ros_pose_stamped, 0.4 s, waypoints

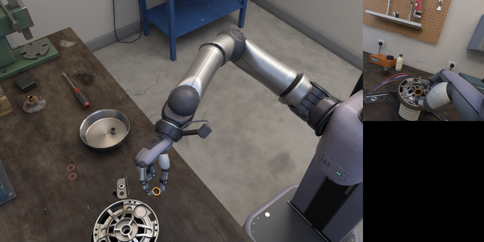R 593 -155 1066, 30 56 -77, 95 -16 25, 7, tips 13 26 104, 13 52 105, 6 38 53, -8 36 47. Camera 736 167 1723, -35 -52 -77, -81 58 -2
pose: {position: {x: 0.5926, y: -0.1552, z: 1.0661}, orientation: {x: -0.691, y: -0.639, z: -0.319, w: 0.110}}
gripper: {position: 0.0067}
thumb: {thumb_x: 0.0127, thumb_y: 0.0255, thumb_z: 0.1042}
index: {index_x: 0.0133, index_y: 0.0517, index_z: 0.1049}
middle: {middle_x: 0.0056, middle_y: 0.0379, middle_z: 0.0530}
ring: {ring_x: -0.0083, ring_y: 0.0359, ring_z: 0.0473}

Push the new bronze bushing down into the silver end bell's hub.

pose: {position: {x: 0.6529, y: -0.1558, z: 1.0544}, orientation: {x: -0.770, y: -0.468, z: -0.375, w: 0.218}}
gripper: {position: 0.0000}
thumb: {thumb_x: 0.0147, thumb_y: 0.0385, thumb_z: 0.1002}
index: {index_x: 0.0150, index_y: 0.0410, index_z: 0.1015}
middle: {middle_x: 0.0056, middle_y: 0.0380, middle_z: 0.0529}
ring: {ring_x: -0.0082, ring_y: 0.0359, ring_z: 0.0472}
